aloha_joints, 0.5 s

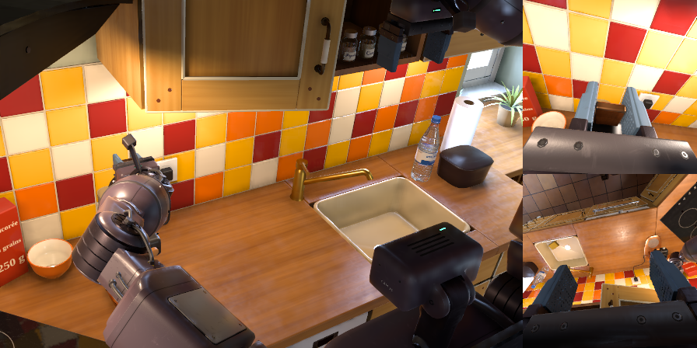R joints 166 59 -117 78 -26 115 -133, 356 -155 819, 0 0 -100, 0 100 0, 94. L joints 98 41 -110 69 6 -42 -59, 866 169 400, 100 2 -8, 2 -100 0, 32. Torso joints 351. Camera -264 538 1154, 69 -47 -55, -51 -85 8
[1.717, 0.719, -1.915, 1.210, 0.109, -0.739, -1.034, 0.34, 2.891, 1.031, -2.041, 1.361, -0.448, 2.012, -2.314, 1.00, 0.351]

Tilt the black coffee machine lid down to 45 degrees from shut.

[1.617, 0.759, -1.875, 1.355, -0.298, -1.065, -0.827, 0.00, 2.889, 1.029, -2.041, 1.360, -0.448, 2.010, -2.314, 1.00, 0.351]
